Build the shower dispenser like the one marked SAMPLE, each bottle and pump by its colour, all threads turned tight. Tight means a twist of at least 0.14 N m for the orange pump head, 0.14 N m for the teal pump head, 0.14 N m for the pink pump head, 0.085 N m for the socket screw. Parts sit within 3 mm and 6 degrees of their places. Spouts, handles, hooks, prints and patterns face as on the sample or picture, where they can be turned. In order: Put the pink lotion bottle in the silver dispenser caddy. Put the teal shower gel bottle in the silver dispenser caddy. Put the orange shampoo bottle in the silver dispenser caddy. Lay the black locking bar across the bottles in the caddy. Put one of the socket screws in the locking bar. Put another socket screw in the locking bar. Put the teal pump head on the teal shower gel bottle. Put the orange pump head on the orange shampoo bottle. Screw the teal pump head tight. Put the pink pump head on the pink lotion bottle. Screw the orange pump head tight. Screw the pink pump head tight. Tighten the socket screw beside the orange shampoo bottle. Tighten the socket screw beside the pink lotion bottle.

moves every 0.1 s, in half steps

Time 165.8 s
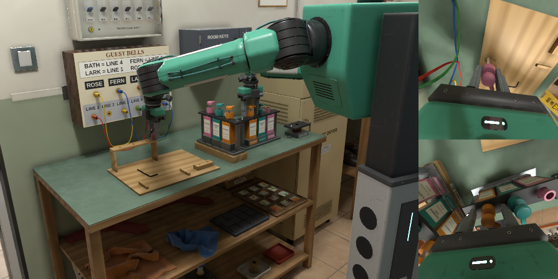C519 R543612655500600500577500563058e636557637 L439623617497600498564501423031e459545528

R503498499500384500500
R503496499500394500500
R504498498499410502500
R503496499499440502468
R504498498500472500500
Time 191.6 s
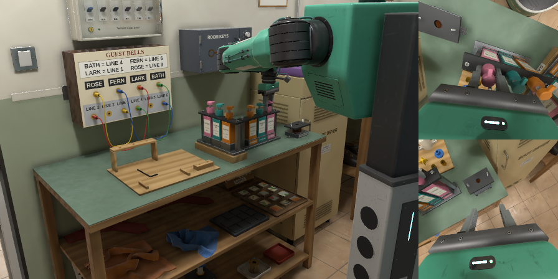C519 R627603662481584550593500536052e730553624 L567611677499600500426499432032e519540598

L498498496500580500500
L498498496500564500520
L498498496500536500500
hold
hold
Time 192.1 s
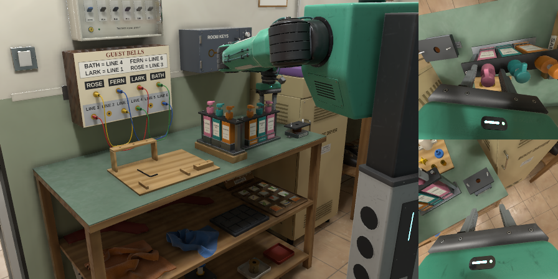C519 R627603662481584550593500536052e730553624 L567611677499600500407499464052e519540598

hold
hold
L500480496
L500460496
L499442497
L498438496500496500500
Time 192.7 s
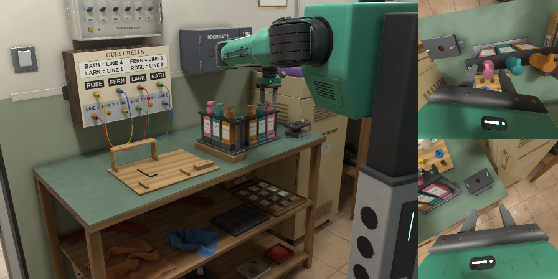C519 R627603662481584550593500536052e730553624 L567603677499600500407499464052e518536598

L496446495500486500500
L494464491500474500500
L487472487500454500500
R497498498501498498470 L482472484500434500470e479500489
R490498501501486491500 L478474479500422500500
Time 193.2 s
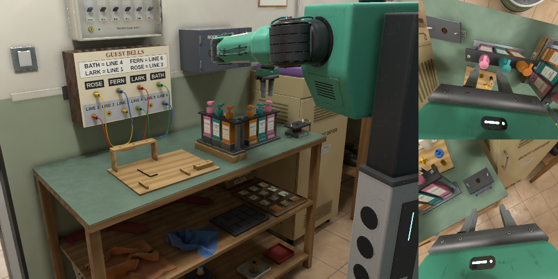C519 R627603662481584550593499537042e730553624 L564594674499600500428499430029e513532597

R481496504501470484500 L477480476498416499500
R470496509501454477500 L476484478500414500500
R464496512501442469500 L477488480500412500500
R458496514502430463500 L475490479500412500500
R454494513502424463500e450474541 L478494479500412500500
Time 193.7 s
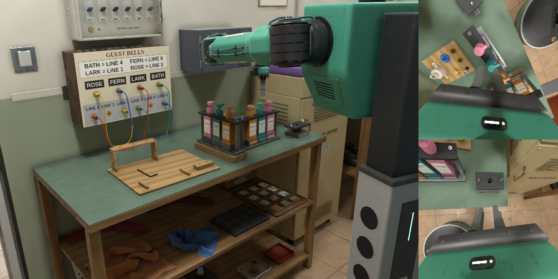C519 R618603666481589541561478576022e722550631 L558591669499600500498500400022e505532593

R453494515502422463500 L476494478500412500500
R454494516502422463500 L479496477500412500500
R454496516501420465500 L476496478500412500500
R454496516500418467500 L478500479500412500500
R455494514501418469500 L476500478498412499500
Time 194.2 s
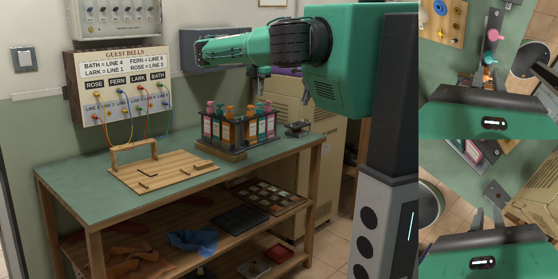C519 R606602671484594529487469594022e709543640 L553590664499600500570500429022e499533589

R455494514501418469500 L479500477498412499500
R455496514498418473500 L478498479500412500500
R453494515497416475500 L478498479500412500500
R455494514498416477500e437478521 L476500478500414500500
R455494514497416479500e436478518 L478500479500414500500
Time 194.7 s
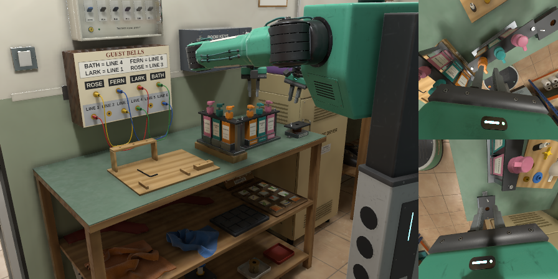C519 R595602675489598517420481557022e693537647 L547591659500600500600500501022e492535584

R457496515496416481500e435482516 L478498479499412502500
R457494515495416485500 L478498479497412501500
R457494515495414485500 L478500479498412499500
R457494515494414487500 L478500479500412500500
R458496514494418487500 L478500479500412500500
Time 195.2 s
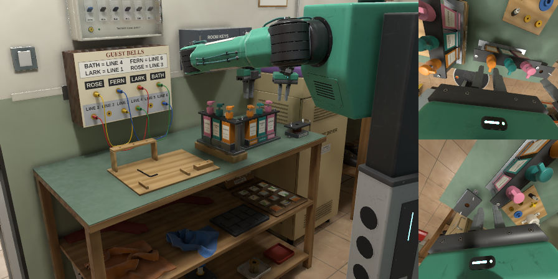C519 R583601680494600505401495486022e677534650 L541591654500600500569500572022e487538579

R461496513493422488500 L479500477500412500500
R467500510494434491500 L478504479498414499500
R477508507495450492500 L480512480498414499500
R488520504498470496500 L481524481499416502500
R494528501498486499500 L483532482499424502500
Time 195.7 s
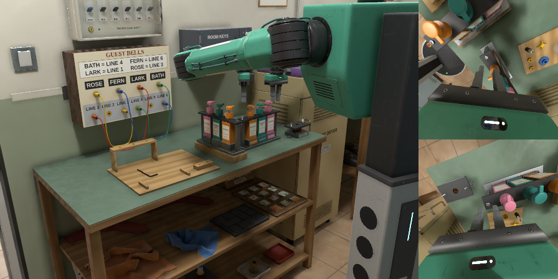C519 R577604683500600499417500444022e664534650 L535595650500600500500500600022e482542573

R500522500 L488536485498442499500
R501508498 L492538490500460500500
R501498498502500501500 L497538493500480500500
L500536496500492500500
L501522498
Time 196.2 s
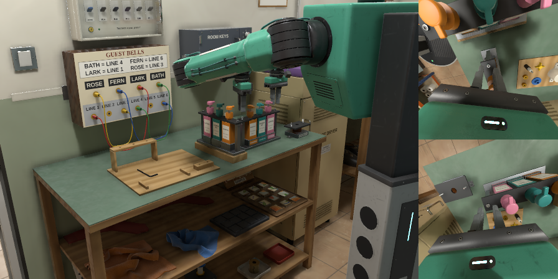C519 R577606683500600500418500443022e663535649 L534605648500600500474500597022e481547570

L501508498
hold
R502498497
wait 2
R504498498 L503496499
L504498500
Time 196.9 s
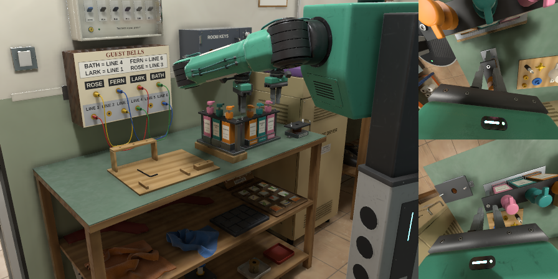C519 R577606683500600500418500443022e663535649 L534605648500600500474500597022e481548570

hold
hold
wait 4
R500512500501498498500 L501510498
R500526500 L501524498501500503500
R498534499 L501532498
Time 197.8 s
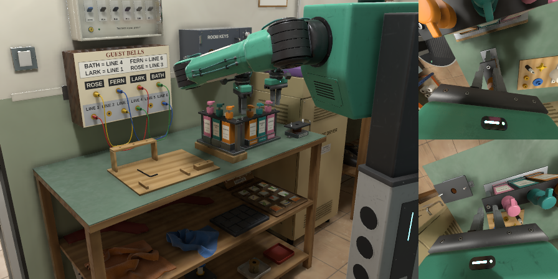C519 R577609683500600500418500442022e662537649 L534608648499600500474500597022e482549570

R500528500500498500500 L501530498
R503516499 L501518498
hold
R502500497
hold
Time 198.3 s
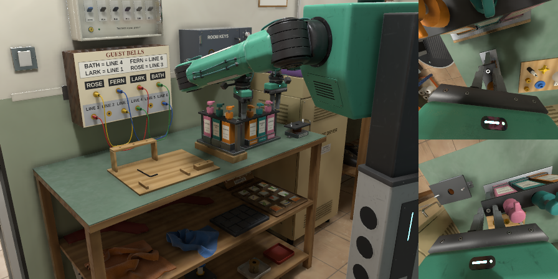C519 R577613683500600500419500441022e662539649 L534612648499600500474500597022e483551570

R501498498500500500478 L499498497500500500478
hold
hold
hold
hold
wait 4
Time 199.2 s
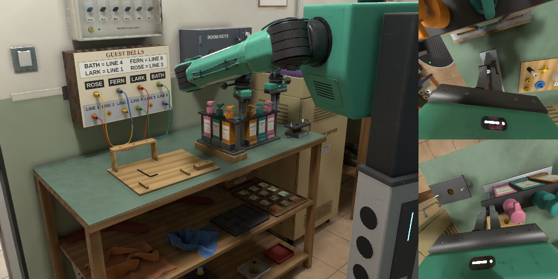C519 R577613683500600500419500441009e661539649 L534612648499600500474500597008e483551570

hold
hold
L501500498
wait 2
R501498498500530500500
R501498498500562500500
R501498498500590500500
R501498498501608498500 L501500498500504500500
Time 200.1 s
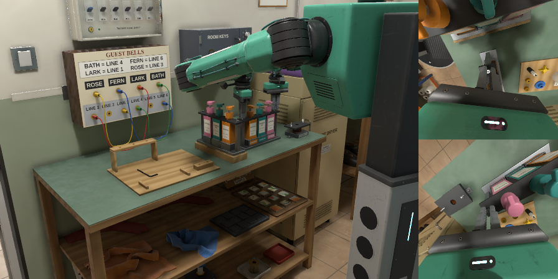C519 R577613683500600500403500476009e662539649 L534612648499600500474500597008e483551570

R501498498501618498500 L502500497500528500500
R501498498500620500500 L502500497500558500500
R501498498500622500500 L502500497500590500500
R501498498500622500500 L502500497500610500500
R501498498502620501500 L502500497500618500500
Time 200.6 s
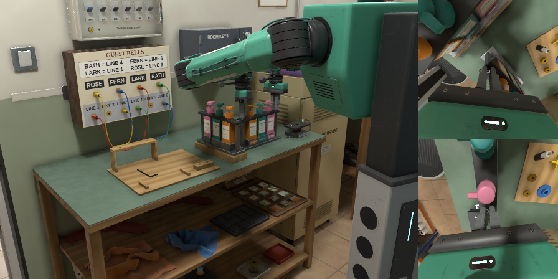C519 R577613683501600499433501575009e662541648 L534612648499600500532500595008e482549571

R501498498502620501500 L502500497500620500500
R501498498501620498500 L502500497500622500500
R501498498501620498500 L500500496502620501500
R501498498500620500500 L500500496502620501500
R501498498502620501500 L500500496500620500500
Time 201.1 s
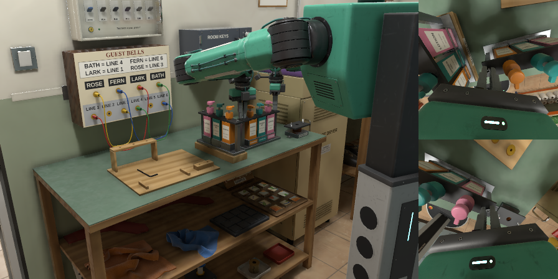C519 R577613683500600499534501594009e662543648 L534612649499600501599501517008e482545571

R501500498501622498500 L500500496499622502500
R501500498501620498500 L500500496499620502500
R503500499501620498500 L500500496499620502500e502480508
R503500499501620498500 L499500494500620500500
R503500499501622498500 L499500494500622500500
